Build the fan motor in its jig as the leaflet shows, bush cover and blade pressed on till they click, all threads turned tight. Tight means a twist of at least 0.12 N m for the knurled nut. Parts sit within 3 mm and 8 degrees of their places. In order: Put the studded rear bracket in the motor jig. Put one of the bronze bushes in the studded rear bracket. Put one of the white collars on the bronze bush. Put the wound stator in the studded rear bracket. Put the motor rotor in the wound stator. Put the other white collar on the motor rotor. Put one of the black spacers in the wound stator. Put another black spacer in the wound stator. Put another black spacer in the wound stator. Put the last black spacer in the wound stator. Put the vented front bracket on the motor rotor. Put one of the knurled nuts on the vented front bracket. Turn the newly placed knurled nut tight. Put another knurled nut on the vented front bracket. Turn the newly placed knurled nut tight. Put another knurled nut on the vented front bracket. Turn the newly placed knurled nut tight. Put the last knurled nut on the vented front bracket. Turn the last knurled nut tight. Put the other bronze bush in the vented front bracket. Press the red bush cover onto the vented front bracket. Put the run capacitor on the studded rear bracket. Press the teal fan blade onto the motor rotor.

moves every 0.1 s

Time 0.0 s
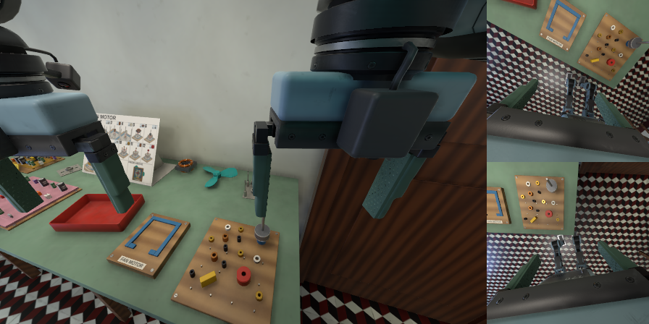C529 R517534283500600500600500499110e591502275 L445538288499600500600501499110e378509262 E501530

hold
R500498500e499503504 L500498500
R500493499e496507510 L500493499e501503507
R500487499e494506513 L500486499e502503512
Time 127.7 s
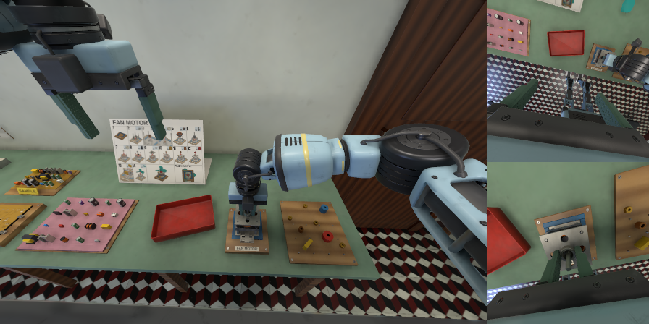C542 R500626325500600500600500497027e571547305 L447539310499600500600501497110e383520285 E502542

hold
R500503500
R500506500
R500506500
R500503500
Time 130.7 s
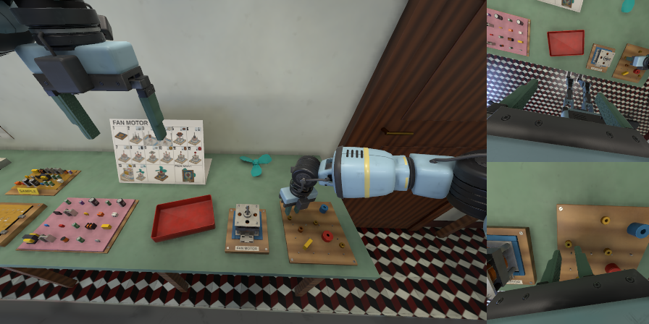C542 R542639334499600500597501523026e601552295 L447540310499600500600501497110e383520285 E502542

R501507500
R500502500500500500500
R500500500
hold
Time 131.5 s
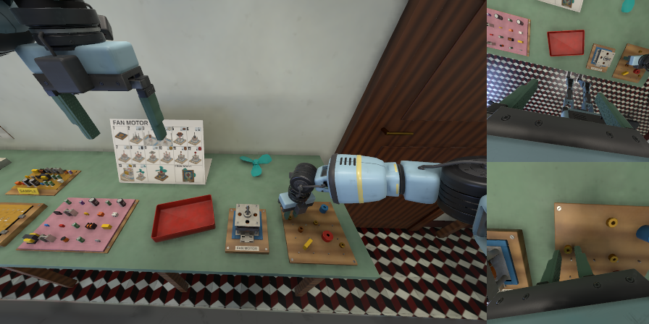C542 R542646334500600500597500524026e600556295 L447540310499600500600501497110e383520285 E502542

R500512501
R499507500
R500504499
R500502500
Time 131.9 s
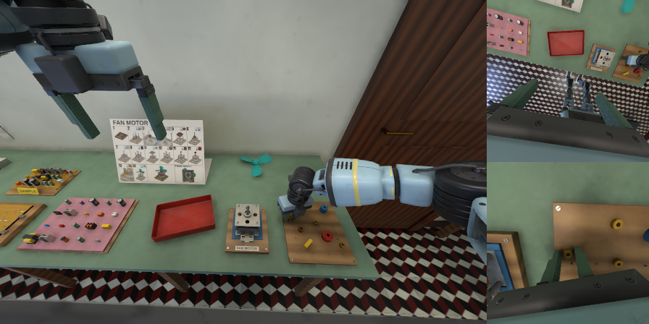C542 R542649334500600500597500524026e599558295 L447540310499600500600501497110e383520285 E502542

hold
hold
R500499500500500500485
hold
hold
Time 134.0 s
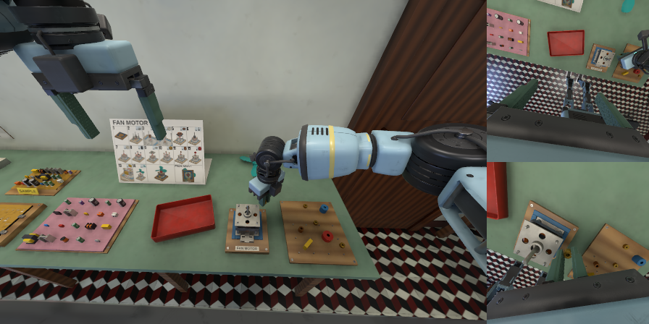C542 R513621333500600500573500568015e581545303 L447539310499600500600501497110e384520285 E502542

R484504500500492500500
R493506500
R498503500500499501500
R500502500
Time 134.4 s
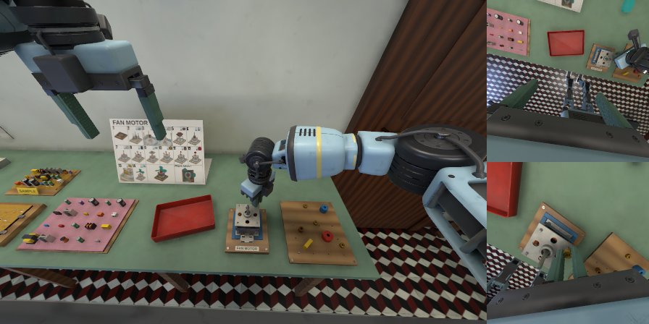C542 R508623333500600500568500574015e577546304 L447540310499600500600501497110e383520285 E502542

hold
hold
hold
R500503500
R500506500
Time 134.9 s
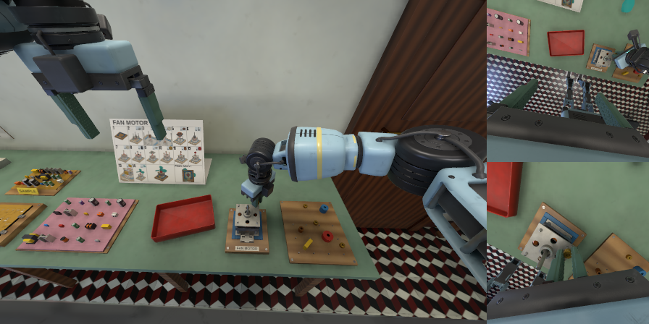C542 R509623333500600500568501574015e577547304 L447539310499600500600501497110e383520285 E502542

R500506500
R500504500
R500505500
R500506500
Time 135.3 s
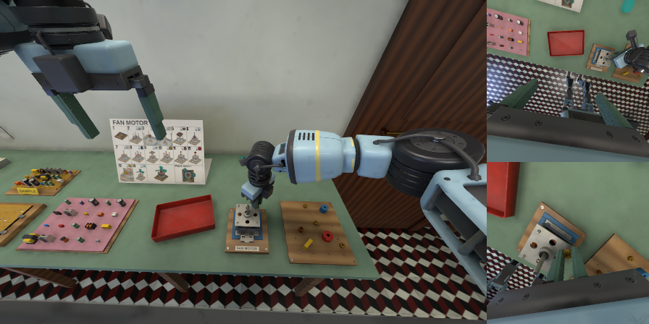C542 R509626333500600500568501574015e577548304 L447539310499600500600501497110e383520285 E502542

hold
R500501500
hold
hold
R500501500500500499500
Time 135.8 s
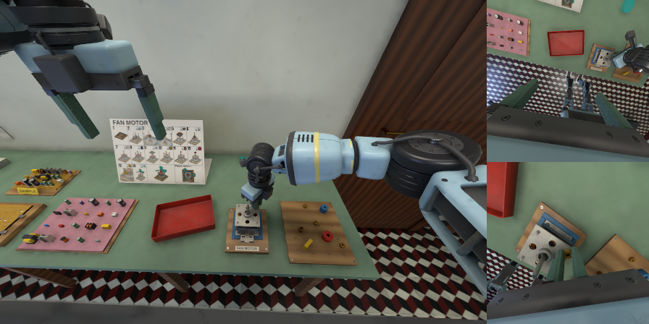C542 R509627333500600500568500574015e577549304 L447539310499600500600501497110e383520285 E502542

hold
R500502500
R500502500500504500500
R500502500501524500500e499497500
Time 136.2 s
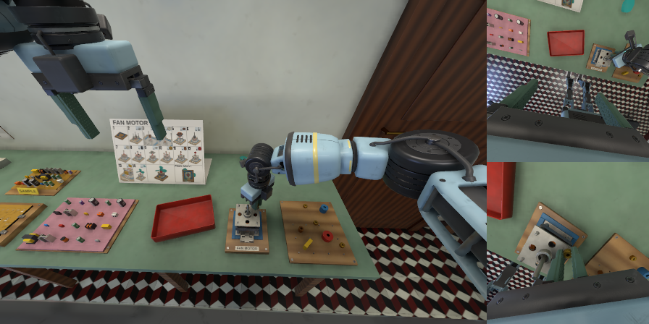C542 R508627333500600500573500569015e576549304 L447539310499600500600501497110e383520285 E502542

R500502500501545500500
R500502500500555500500
R500502500500557500500
R500502500501558500500
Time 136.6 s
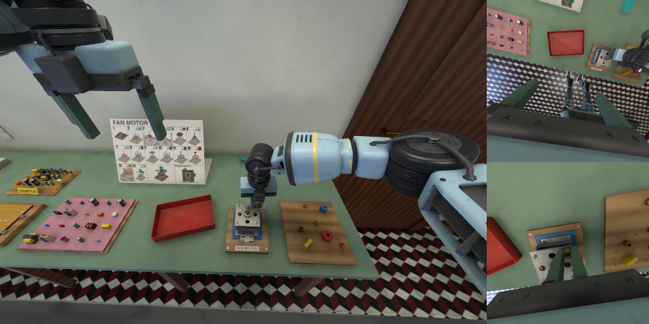C542 R509627333500600500600500494015e576548304 L447540310499600500600501497110e383520285 E502542

R500502500501557500500e499497501
R500502500500557500500
R500502500500557500500
R500502500501557500500
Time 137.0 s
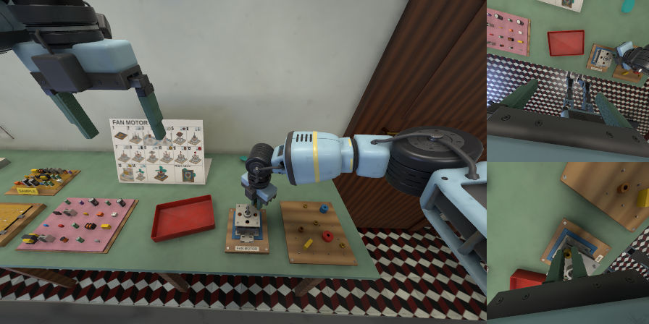C542 R509627333500600500561500420015e576547304 L447539310499600500600501497110e383520285 E502542

R500502500501557500500
R500502500500558500500e498497500
R500502500500557500500
R500502500501557500500
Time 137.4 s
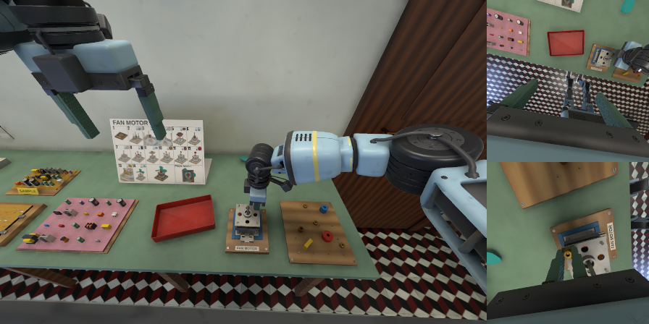C542 R509627333500600500479500402015e575546304 L447539310499600500600501497110e383520285 E502542

R500502500501558500500
R500501500500558500500
R500501501500557500500e498497500
R500501500501557500500
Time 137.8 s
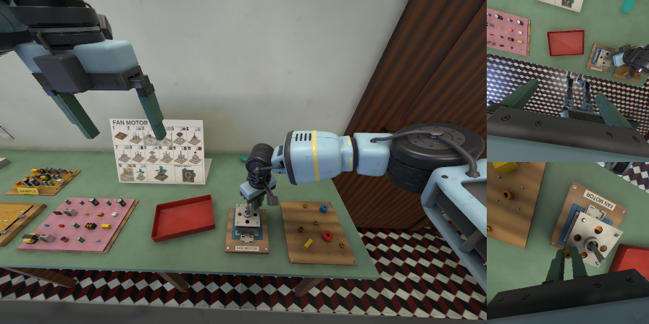C542 R509627333500600500412500452015e575546304 L447540310499600500600501497110e383520285 E502542

R500501500501558499500
R500501500500557500500
R500501500500557500500
R500501500500557500500e497496501
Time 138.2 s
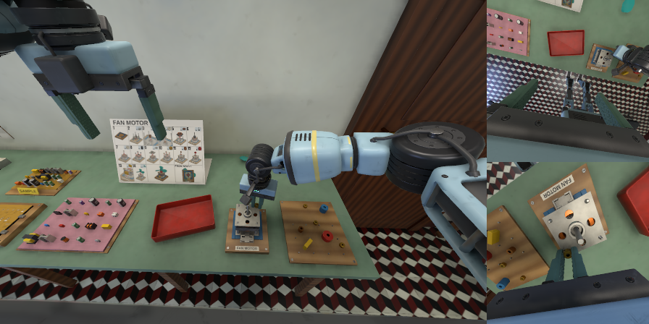C542 R509627333500600500407500537015e575545304 L447540310499600500600501497110e383520285 E502542

R500501500500556500500
R500501500500556499500
R500501500500557499500
R500501500501557500500
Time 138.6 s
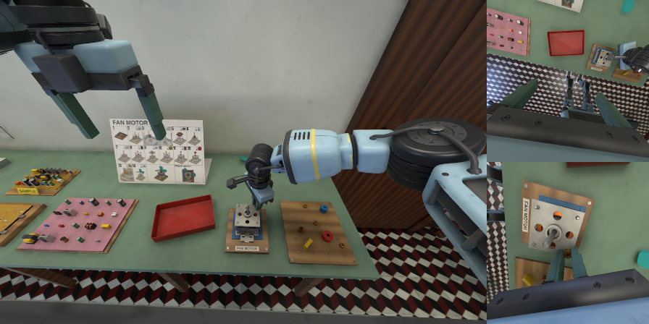C542 R509627333500600500468500595015e574544304 L447539310499600500600501497110e383520285 E502542

R500501500501553500500e497495500
R500501500500533500500
hold
hold
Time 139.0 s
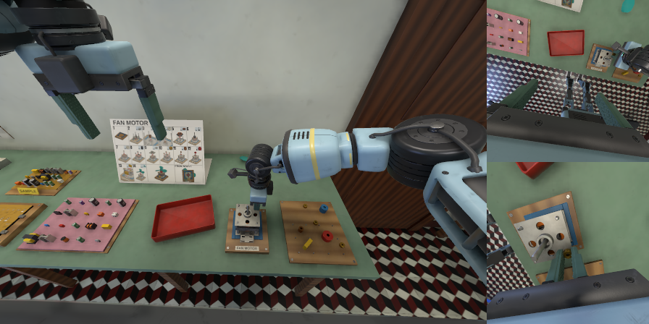C542 R509628333500600500507500600015e574542304 L447540310499600500600501497110e383520285 E502542

hold
R500501500500500500510
R500501500500500500508
R500501500
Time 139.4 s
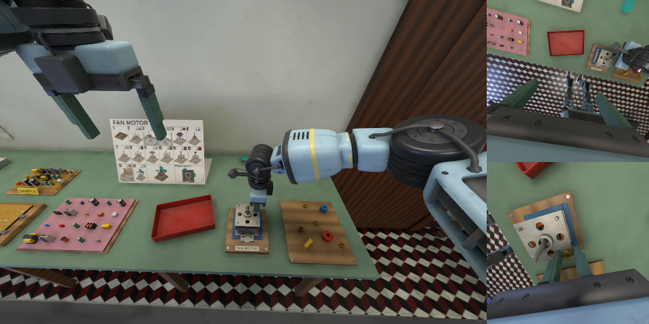C542 R509628333500600500507500600023e574543304 L447540310499600500600501497110e383520285 E502542

hold
R500500500500496500500
R500500500500476500500
R500500500499455500500
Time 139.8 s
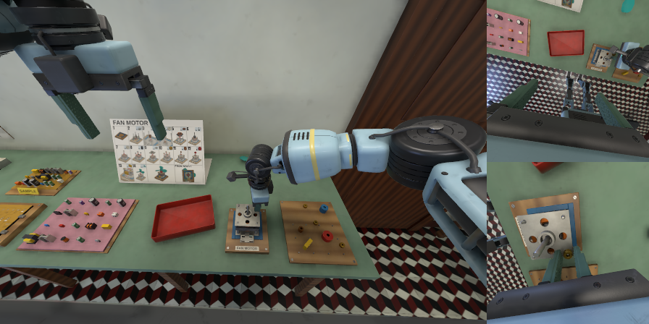C542 R509628333500600500482500598023e574543304 L447540310499600500600501497110e383520285 E502542

R500500500499446500500
R500500501500445500500
R500500500500445500500
R500500499500444500500
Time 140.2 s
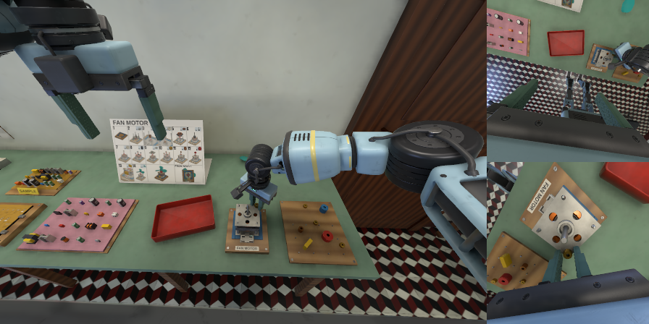C542 R509628333500600500415500552023e574545304 L447540310499600500600501497110e383520285 E502542

R500500500500445500500e501500500
R500500501499445500500
R500500500499444500500
R500500500500444501500
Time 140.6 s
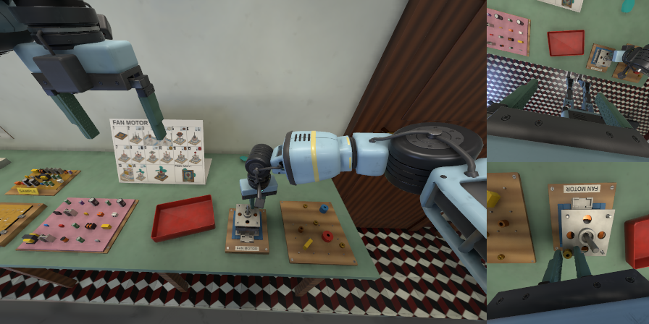C542 R509628333500600500404500471023e575546304 L447540310499600500600501497110e383520285 E502542

R500500500500445501500
R500500500499445500500
R500500500499445500500e499499500
R500500500500444500500
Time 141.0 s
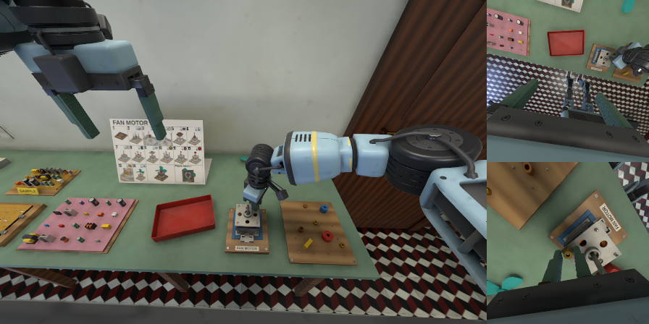C542 R509628333500600500458500409023e575547304 L447540310499600500600501497110e383520285 E502542

R500500500500445500500
R500500500499445500500
R500500500500444500500
R500500500500444500500
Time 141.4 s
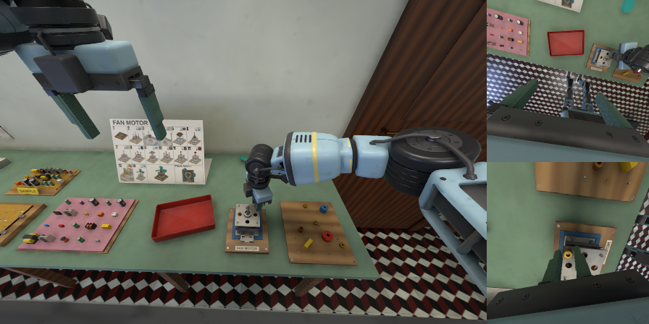C542 R509628333500600500540500409023e576548304 L447540310499600500600501497110e383520285 E502542

R500500500499445500500
R500500500499445500500e500499500
R500500500499444500500
R500500500500444500500
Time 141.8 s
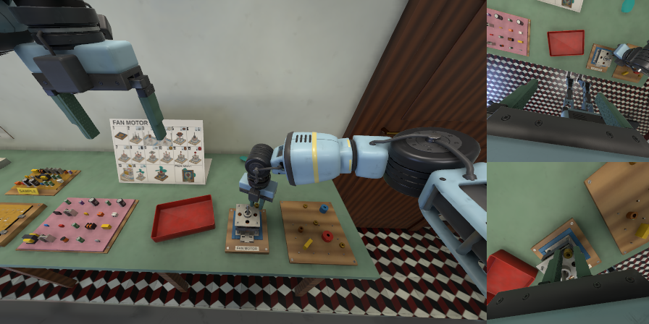C542 R508628333500600500595500469023e576548304 L447540310499600500600501497110e383520285 E502542

R500500500500445500500
R500500500499444500500
R500500500499444500500
R500500500499449500500e500499500
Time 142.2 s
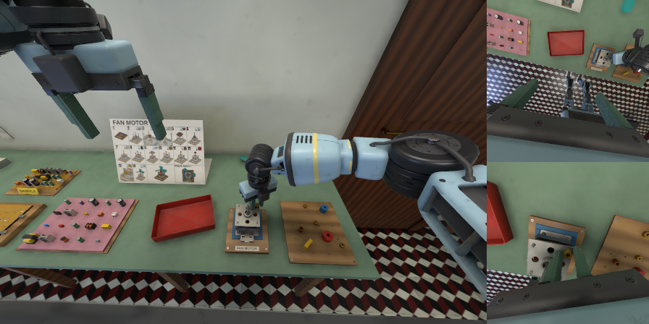C542 R509628333500600500586500550023e576549304 L447540310499600500600501497110e383520285 E502542

R500500500500468500500
hold
hold
hold
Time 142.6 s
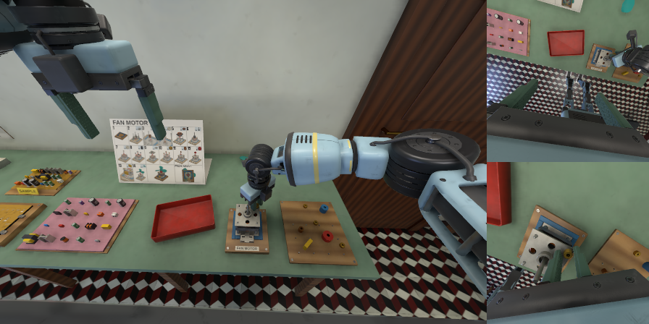C542 R508628333500600500575500566023e576548304 L447539310499600500600501497110e383520285 E502542

R500500500500500500487
hold
hold
hold
R500500500500513500494
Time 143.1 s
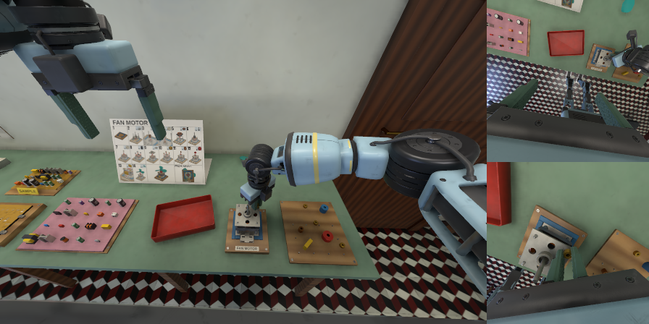C542 R508628333500600500575500566015e576548304 L447539310499600500600501497110e383520285 E502542

R500500500500535500500
R500500500500550500500
R500500500500555500500e499497500
R500500500501556500500
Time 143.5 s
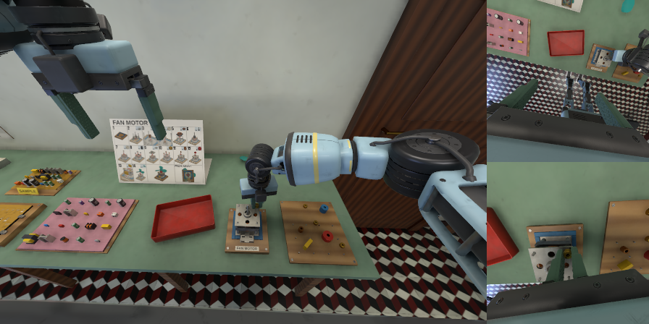C542 R509628333500600500600500505015e576548304 L447539310499600500600501497110e383520285 E502542

R500500500501556500500
R500500500500555500500
R500500500500555500500
R500500500500555500500e499497501
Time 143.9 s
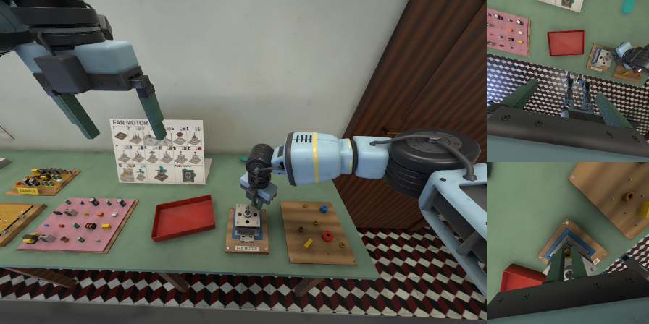C542 R509628333500600500570500429015e576548304 L447540310499600500600501497110e383520285 E502542

R500500500500556500500
R500500500501556500500
R500500500501555499500
R500500500500555499500
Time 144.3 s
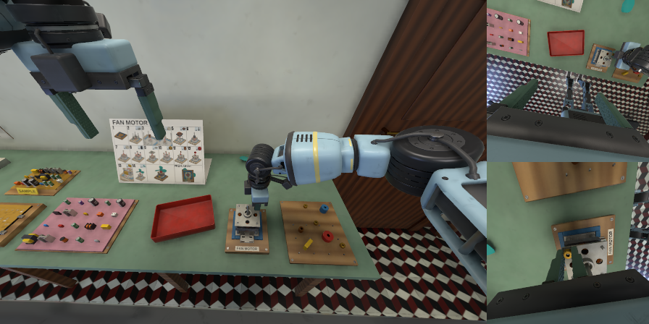C542 R509627333500600500493500400014e576547304 L447539310499600500600501497110e383519285 E502542

R500500500500556500500e499496500
R500500500501556500500
R500500500501555500500
R500500500500555500500
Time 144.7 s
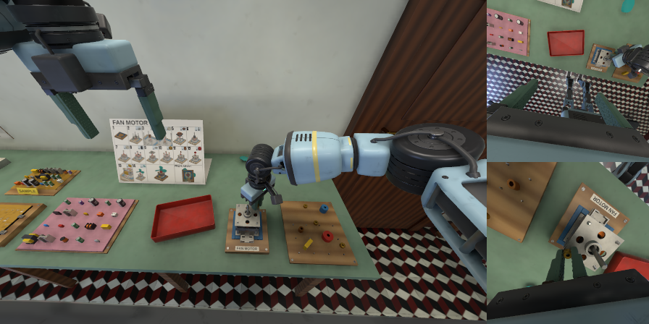C542 R509627333500600500421500439014e575546304 L447539310499600500600501497110e383520285 E502542

R500500500500556500500
R500500500500556499500e498495500
R500500500500555499500
R500500500501556499500
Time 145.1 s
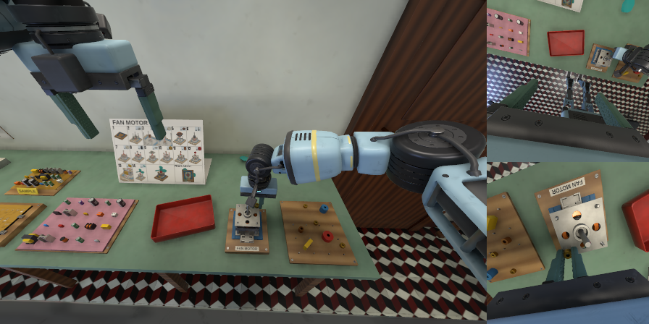C542 R509627333500600500402500519014e575545304 L447539310499600500600501497110e383520285 E502542

R500500500501556499500
R500500500500555500500
R500500500500555500500e498495500
R500500500500556500500
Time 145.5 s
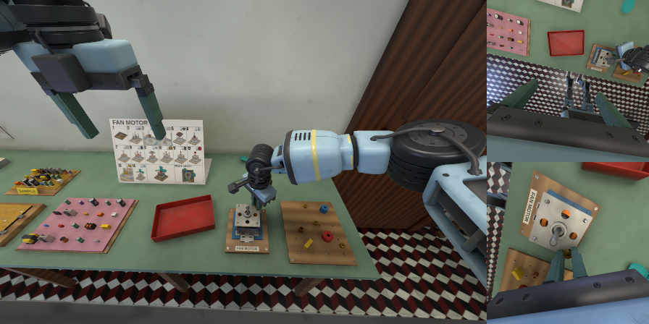C542 R508627333500600500449500586014e574544304 L447539310499600500600501497110e383520285 E502542

R500500500500555500500
R500500500500543500500
R500500500500521500500
hold
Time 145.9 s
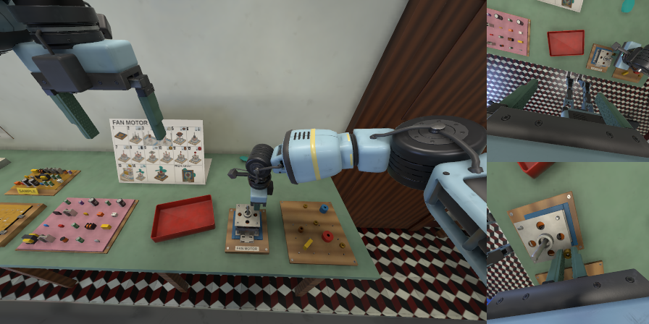C542 R509628333500600500507500600014e574543304 L447539310499600500600501497110e383520285 E502542

hold
R500500500500500499510
R500500500500500499509
hold
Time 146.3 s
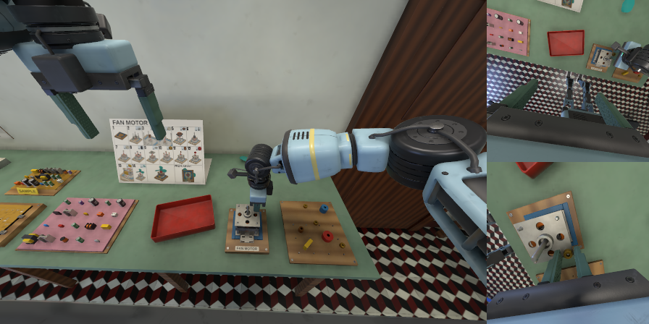C542 R508628333500600500507500600023e574543304 L447539310499600500600501497110e383520285 E502542

hold
R500500500500496501500
R500500500500476501500
R500500500500456500500
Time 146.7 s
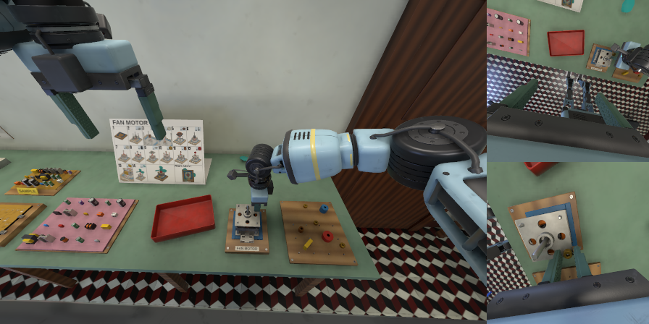C542 R509628333500600500491500600023e574543304 L447539310499600500600501497110e383520285 E502542

R500500500500447500500
R500500500500445500500e500500500
R500500500500444500500
R500500500499444500500
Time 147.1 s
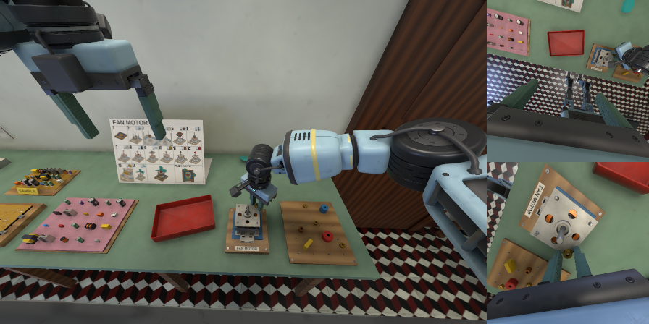C542 R508627333500600500421500561023e575544304 L447539310499600500600501497110e383520285 E502542

R500500500499445500500
R500500500500445500500
R500500500500444500500
R500500500500445500500
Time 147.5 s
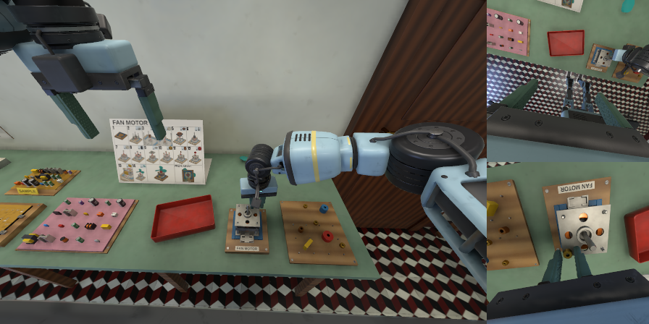C542 R508628333500600500402500481023e575546304 L447539310499600500600501497110e383520285 E502542

R500500500499445501500e501500500
R500500500499445500500
R500500500500444500500
R500500500500444500500
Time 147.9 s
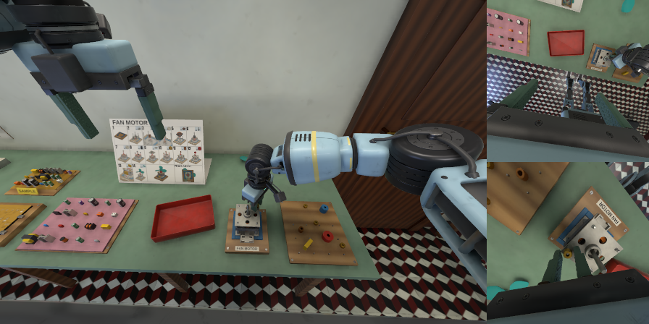C542 R508627333500600500449500414023e575546304 L447539310499600500600501497110e383520285 E502542

R501500500499445500500
R500500500499445500500
R500500500500444501500e500499500
R500500500500445501500
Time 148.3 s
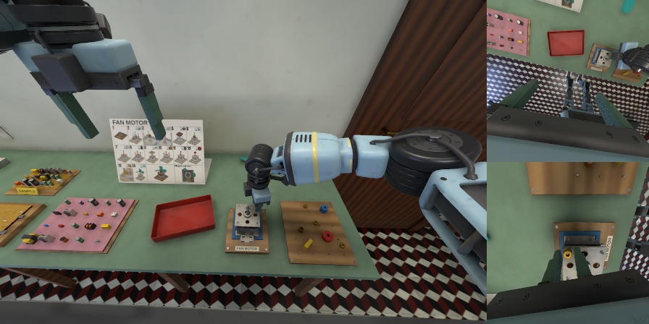C542 R509627333500600500530500405023e576547304 L447539310499600500600501497110e383520285 E502542

R500500500499445500500
R500501500499444500500
R500500501500444500500
R500500500500445500500
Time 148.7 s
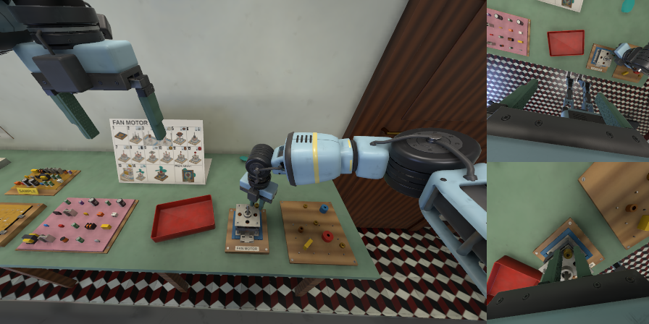C542 R509628333500600500592500460023e576548304 L447539310499600500600501497110e383520285 E502542

R500500500499445500500
R500500500499444500500e500498500
R500500500500444500500
R500499500500448500500
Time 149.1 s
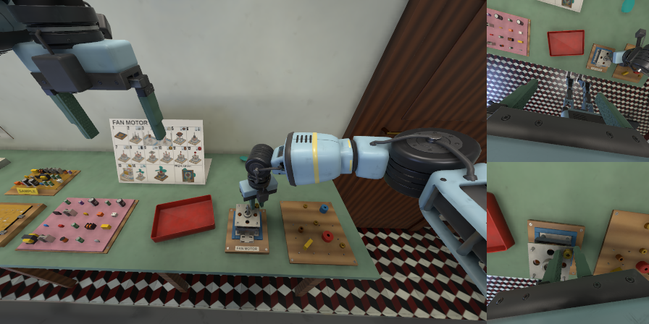C542 R509628333500600500591500542023e576548304 L447539310499600500600501497110e383520285 E502542

R500499500500468500500
R500500500
hold
R500500500500500500500
hold
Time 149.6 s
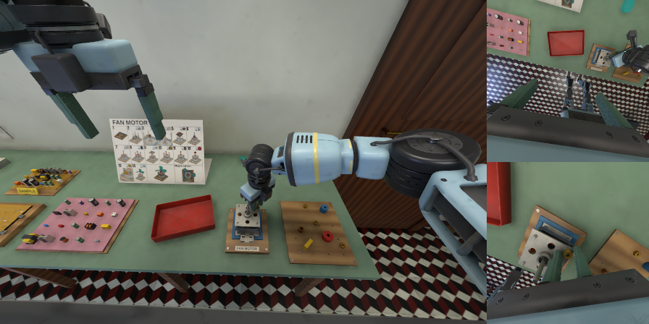C542 R509627333500600500575500566023e576548304 L447539310499600500600501497110e383520285 E502542

R500500500500500500486
hold
hold
hold
R500500500500504500494
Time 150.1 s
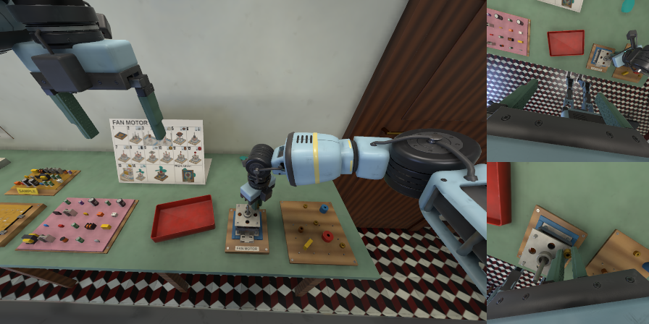C542 R509627333500600500576500565014e576548304 L447539310499600500600501497110e383520285 E502542

R500500500500524500500
R500500500500544500500
R500500500500553500500e499497500
R500500500500556500500
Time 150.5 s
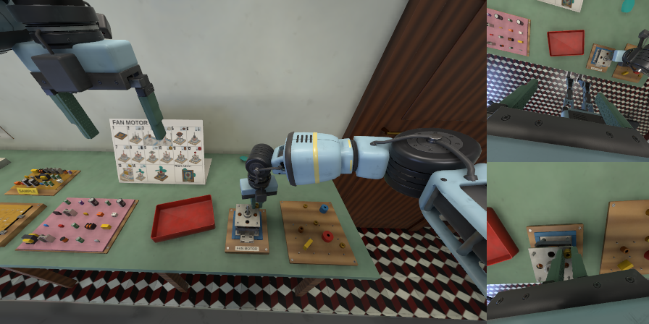C542 R509627333500600500600500506014e576548304 L447539310499600500600501497110e383520285 E502542

R500500500500556500500
R500500500500556500500
R500500500501555499500
R500500500501555499500e498496500
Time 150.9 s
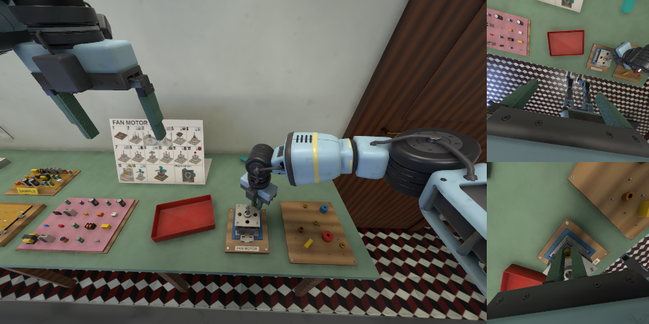C542 R509628333500600500570500429014e576548304 L447539310499600500600501497110e383520285 E502542

R500500500500555500504
R500500500500556500500
R500500500500556500500
R500500500500555500500e499497500
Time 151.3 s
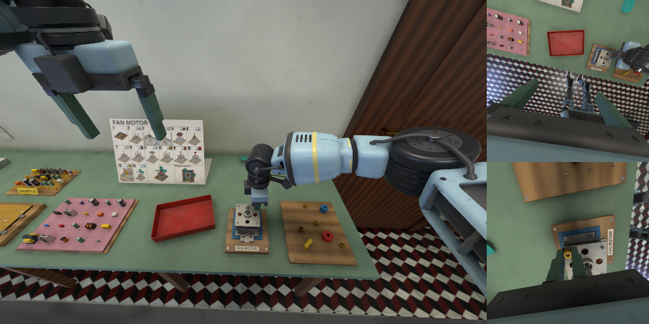C542 R509628333500600499493499400014e576548304 L447540310499600500600501497110e383520285 E502542

R500500500501555500500
R500500500501556499500
R500500500500556500500
R500500500500555500500
